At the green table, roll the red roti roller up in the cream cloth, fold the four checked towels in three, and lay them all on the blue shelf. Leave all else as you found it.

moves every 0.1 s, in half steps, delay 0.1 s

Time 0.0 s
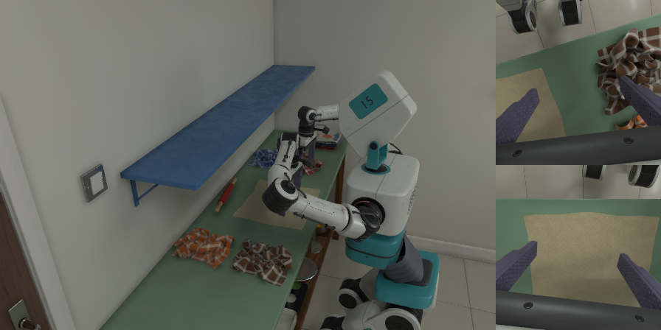C526 R557705652500600500451500413128e621650689 L532703576500600500451500413128e518647504

hold
B502500506
B507500521
R498500499 B512500537
B514501545
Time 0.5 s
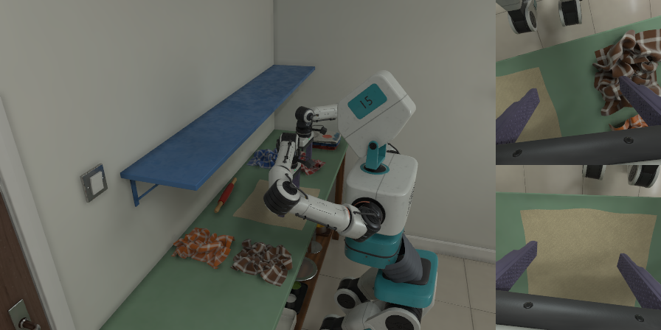C526 R552705650500600500455500411128e617650690 L531702574500600500455500411128e519647501

L499500497 B513501541
L501500498 B508500526
hold
L503498503
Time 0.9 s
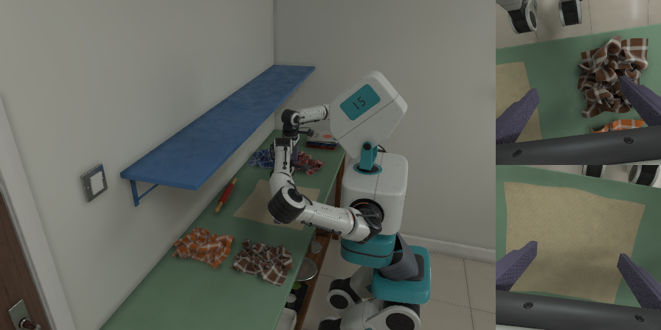C526 R539705644500600500464500407128e598650690 L525703566500600500464500407128e522647492

R502500501
hold
hold
hold
R497512501501508503460
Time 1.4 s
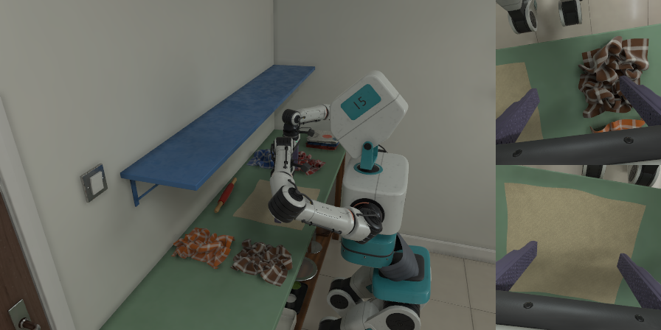C526 R540705644500600500464500407128e598650690 L526702566500600500464500407128e522647492

R493526501501516503460
R490538502500522504460
R485544505501526507500
R480548507501528509460
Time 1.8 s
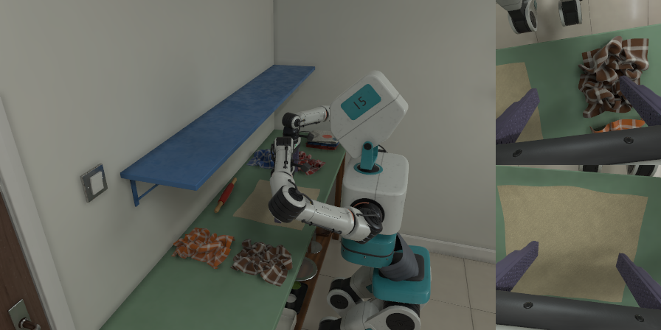C526 R539710645498600501454500411113e598652691 L526702566500600500464500407128e522647492

R478548506501530509462
R475544507501532509500
R473540508499532508500e496506500
R472538510499530508500
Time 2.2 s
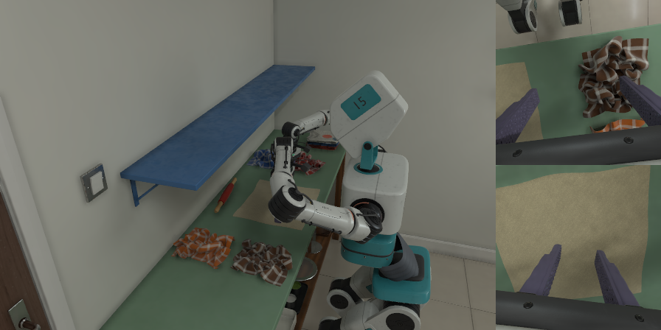C526 R534720646492600503435497424054e597655692 L526702566500600500464500407128e522647492

R469532511499530508500
R467528510499530508500
R467526512498530510500
R466520514498530510500
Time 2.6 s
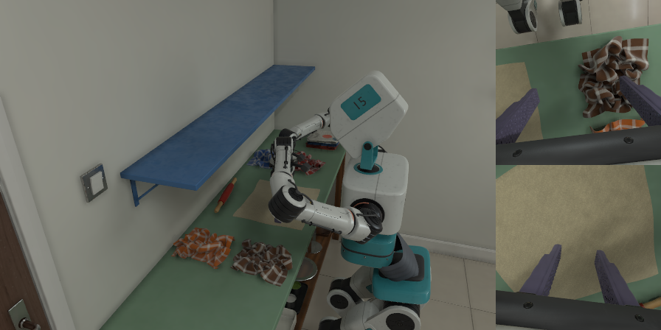C526 R527728649487599504419492441054e595657692 L526702566500600500464500407128e522647492

R463514515498532510500
R459514515496532509500
R454514515495532511500
R449510518495532513500
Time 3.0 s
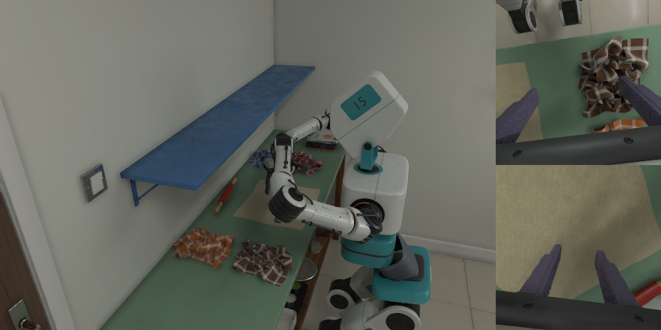C526 R519732652482598506409485462054e593659691 L526702566500600500464500407128e522647492

R448510519495534513500e486502492
R444508520495532513500
R441506521495530513500
R438506524493528512500
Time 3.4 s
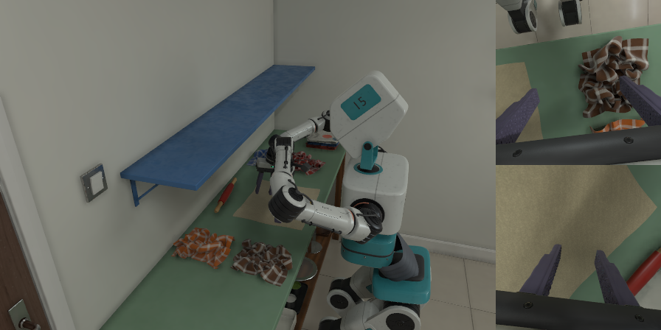C526 R508734656475596508404476487054e589660690 L526702566500600500464500407128e522647492

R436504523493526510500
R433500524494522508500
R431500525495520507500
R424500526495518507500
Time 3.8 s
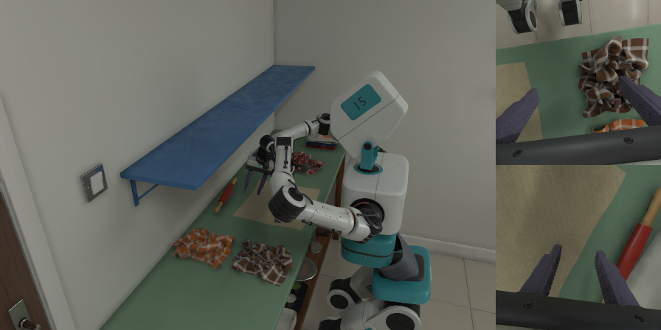C526 R494735661470595508405469507054e583663686 L526702566500600500464500407128e522647492

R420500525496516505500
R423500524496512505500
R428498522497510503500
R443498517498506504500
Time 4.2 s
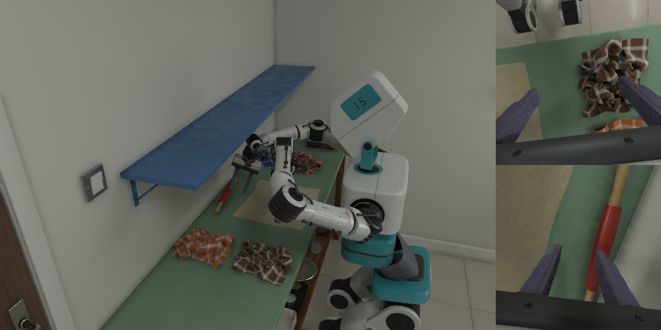C526 R477735667468594508408467520054e572667678 L526702566500600500464500407128e522647492

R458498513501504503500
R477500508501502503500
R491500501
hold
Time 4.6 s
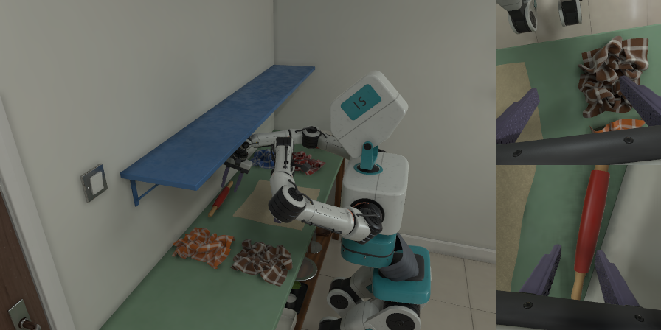C526 R468735670468594509409466524054e565671669 L526702566500600500464500407128e522647492

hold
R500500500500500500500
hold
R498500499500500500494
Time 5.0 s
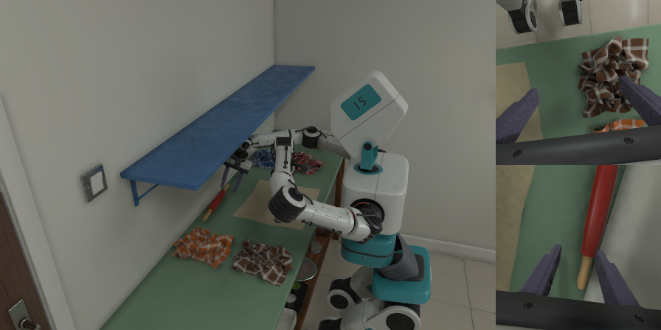C526 R468734670467594509409466524054e565671670 L526702566500600500464500407128e522647492

R491500485
R485500468499502502500
R477502456501504503500
R471504451501504503500
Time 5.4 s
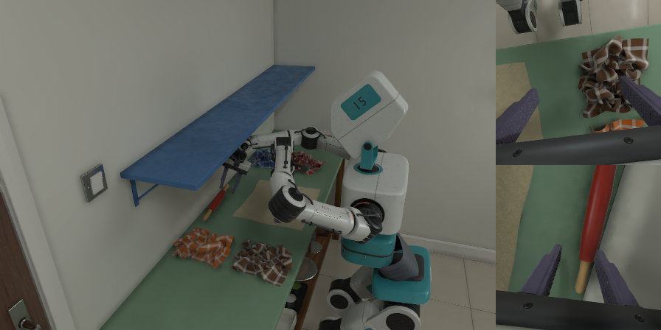C526 R466734667467594509409465524048e564671667 L526702566500600500464500407128e522647492

R470506453501504503500
R471508460500504504500
R474510474
R478512486
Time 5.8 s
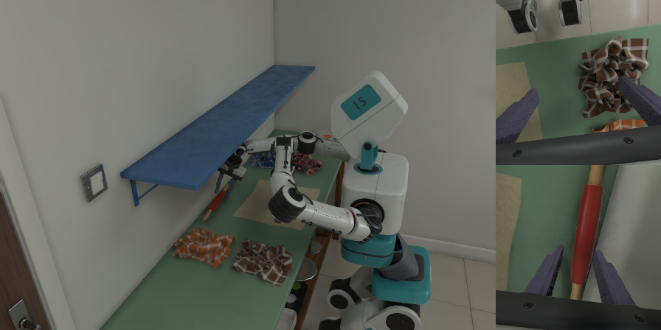C526 R460736657465593510411463527048e558673657 L526702566500600500464500407128e522647492

R483520495
R485528500
R488530503
R490526504
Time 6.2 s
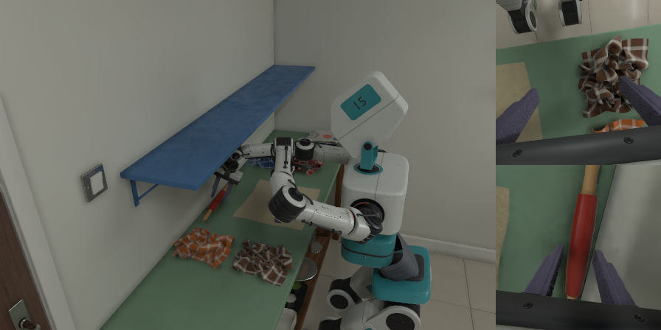C526 R456740655465593510411463527048e555678649 L526702566500600500464500407128e522647492

R494514504
R497504501
R498502499502502501460
R498502499502502501460
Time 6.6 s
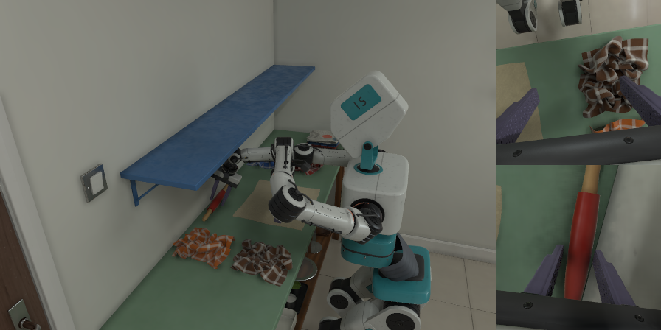C526 R455743656464593510411463527048e554681645 L526702566500600500464500407128e522647492

R498502499500500500460
hold
hold
R500502500500500500465
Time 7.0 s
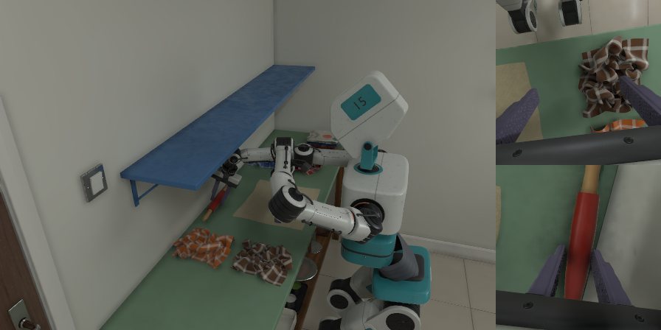C526 R454743656464593511411463527035e553681644 L526702566500600500464500407128e522647492

hold
hold
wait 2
R507486499 L503504503500508500500
R514470497 L506506507500514500460
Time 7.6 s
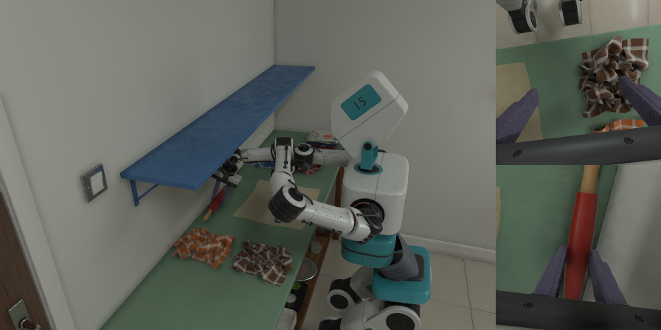C526 R455743656464593511411463527035e553681644 L526703566500600500463500407128e522647492

R523464497 L508508512500520500460
R533470494 L510510513500526500460
R540478497e529456560 L509512515500530500500
R546484500497500497500e528464551 L509512515500530500460
